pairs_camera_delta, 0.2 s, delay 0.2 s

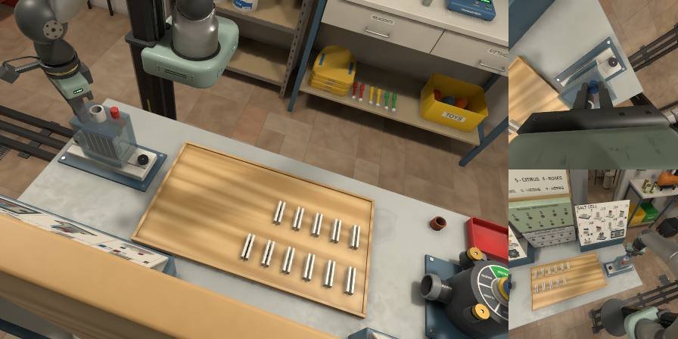R -392 -127 741, -13 58 81, -67 -65 36, 18. Base. Camera 757, 13 -57 -81

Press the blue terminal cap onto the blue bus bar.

position x=+0 y=-2 z=-2 grip=+15 | base forward=+0 left=+0 turn_left=+0.0
